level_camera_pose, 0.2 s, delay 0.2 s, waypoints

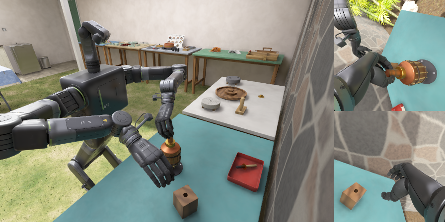R -23 455 389, 36 90 -23, 60 -41 -68, 57, tips 15 11 125, 21 83 126, 4 83 126, -13 83 122, -28 85 109. L -3 482 643, 36 89 -29, 62 0 79, 20, tips 15 -28 124, 21 -63 125, 5 -64 125, -12 -59 122, -28 -61 109. Base. Camera 688, -1 49 87, 100 2 0
R494614347536590477560459432057t500500500i500500500m500500500r500500500l500500500 L499620411536589471562500579020t500500500i500500500m500500500r500500500l500500500 B500500500

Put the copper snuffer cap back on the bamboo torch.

R494614347536590477560459431057 L499621411537589471561500579005t501492499i500503499m500503499
